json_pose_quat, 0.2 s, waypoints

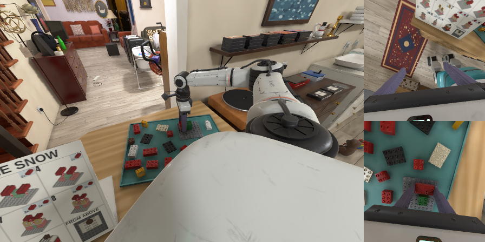R 381 -551 41, 0 0 -100, 66 -75 0, 62. L 269 258 382, 0 0 -100, 0 -100 0, 128. Base. Head -60 40. Camera 112 -74 532, 38 -66 -65, -87 -50 0
{"right": {"position": [0.381, -0.551, 0.041], "rotation": [0.000, 0.936, 0.352, -0.001], "gripper": 0.062}, "left": {"position": [0.269, 0.258, 0.382], "rotation": [0.000, 1.000, 0.000, 0.000], "gripper": 0.128}, "base": [0.000, 0.000, 0.000], "head": [-1.051, 0.701]}

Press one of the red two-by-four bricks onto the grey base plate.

{"right": {"position": [0.380, -0.552, 0.041], "gripper": 0.052}, "left": {"position": [0.268, 0.259, 0.382]}, "head": [-1.049, 0.701]}
